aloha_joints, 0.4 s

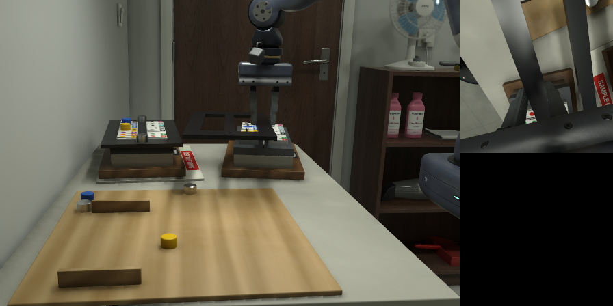R joints 23 36 86 1 58 -108, 482 -181 143, 0 1 -100, 100 -10 0, 30. Torso joints 504. Base. Camera 664 823 308, -11 -97 -23, -99 10 2
[0.410, 0.632, 1.498, 0.010, 1.016, -1.890, 0.27, 0.504, 0.000, 0.000, 0.000]

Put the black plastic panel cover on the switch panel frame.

[0.610, 0.620, 1.521, 0.009, 1.003, -2.061, 0.17, 0.504, 0.000, 0.000, 0.000]
